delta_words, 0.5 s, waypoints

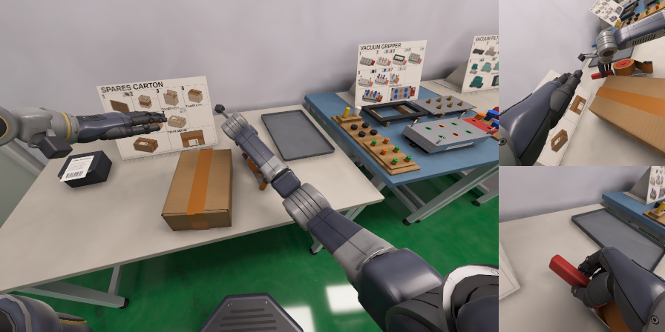R -35 495 601, -30 91 28, 69 1 72, 16, tips 18 31 124, 23 64 127, 4 61 125, -12 57 119, -27 57 109. L -281 308 342, 14 97 22, -51 26 -82, 29, tips 56 -104 74, 27 -143 97, 4 -153 102, -18 -145 97, -40 -123 85. Base. Head -3 47. Camera 1319, 0 73 68, 100 0 0

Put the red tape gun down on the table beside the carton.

R left 10 down 32 away 5 tipnear 5 cw 1 tipright 6 close 15t495527489i498477491m500495499r500498499 L right 0 close 1t500500500i500500500m500500500r500500500 B500500500
